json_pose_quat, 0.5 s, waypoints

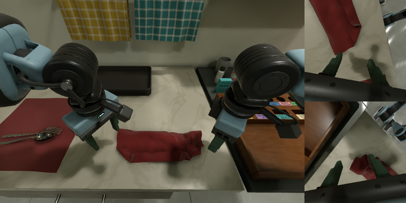R 415 -181 877, 0 0 -100, -81 58 0, 66. L 419 130 877, -1 0 -100, -82 58 1, 63. Base. Head 0 45. Camera 228 0 1203, 71 0 -71, 0 -100 0
{"right": {"position": [0.415, -0.181, 0.877], "rotation": [0.003, 0.456, -0.890, 0.001], "gripper": 0.066}, "left": {"position": [0.419, 0.130, 0.877], "rotation": [0.005, 0.461, -0.888, -0.001], "gripper": 0.063}, "base": [0.000, 0.000, 0.000], "head": [0.001, 0.784]}

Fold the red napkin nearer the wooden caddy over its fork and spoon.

{"right": {"position": [0.449, -0.157, 0.847], "rotation": [0.006, 0.685, -0.728, 0.001], "gripper": 0.072}, "left": {"position": [0.458, 0.098, 0.845], "rotation": [0.003, 0.691, -0.723, -0.002]}}
